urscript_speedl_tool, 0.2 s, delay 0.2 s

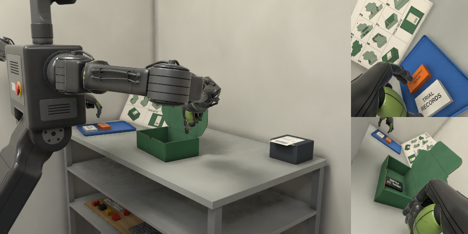R 42 303 1235, -7 96 27, -23 -28 93, 0, tips 21 44 80, 18 47 124, 6 43 74, -10 41 67, -22 39 60. L -422 363 1786, -5 96 27, -90 7 -42, 66, tips 15 -6 125, 24 -87 126, 7 -88 125, -10 -40 67, -22 -40 59. Base. Camera 442, 0 20 98, 100 0 0

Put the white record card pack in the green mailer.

speedl(in_tool([0.001, -0.002, -0.001, 0.00, 0.00, 0.00]), a=5) # right
rq_move(255) # right
set_thumb([0.000, 0.000, 0.000]) # right
set_index([0.000, 0.000, 0.000]) # right
set_middle([0.000, 0.000, 0.000]) # right
set_ring([0.000, 0.000, 0.000]) # right
set_little([0.000, 0.000, 0.000]) # right
speedl(in_tool([0.022, 0.013, 0.106, -0.03, -0.01, -0.11]), a=5) # left
rq_move(80) # left
set_thumb([0.000, 0.000, 0.000]) # left
set_index([0.000, 0.000, 0.000]) # left
set_middle([0.000, 0.000, 0.000]) # left
set_ring([0.000, 0.000, 0.000]) # left
set_little([0.000, 0.000, 0.000]) # left
set_base([0.000, 0.000, 0.00])
